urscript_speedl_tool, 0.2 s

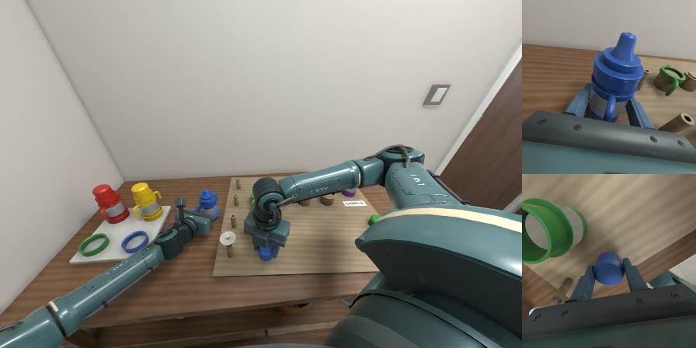R 15 461 296, 0 100 1, 92 1 -39, 47. L -192 469 467, 23 30 92, 97 1 -25, 57. Base. Head -35 34. Camera 1335, 0 56 83, 100 0 0

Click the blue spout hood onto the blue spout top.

speedl(in_tool([0.016, -0.056, -0.211, 0.00, -0.02, 0.00]), a=5) # right
rq_move(157) # right
speedl(in_tool([0.000, 0.000, 0.000, 0.00, 0.00, 0.00]), a=5) # left
rq_move(145) # left
set_base([0.000, 0.000, 0.00])
set_head([0.00, 0.00])
